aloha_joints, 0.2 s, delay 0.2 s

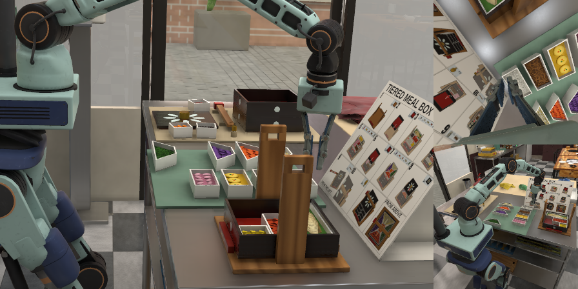R joints 20 59 -8 58 15 65 -105, 639 -230 103, 4 12 -99, -96 27 -1, 11. Torso joints 377. Base. Camera 201 -1730 578, 14 95 -28, 99 -13 5
[0.348, 1.032, -0.138, 1.014, 0.269, 1.126, -1.833, 0.08, 0.377, 0.000, 0.000, 0.000]

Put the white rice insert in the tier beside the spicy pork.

[0.278, 1.045, -0.056, 1.057, 0.222, 1.096, -1.977, 0.08, 0.378, 0.000, 0.000, 0.000]
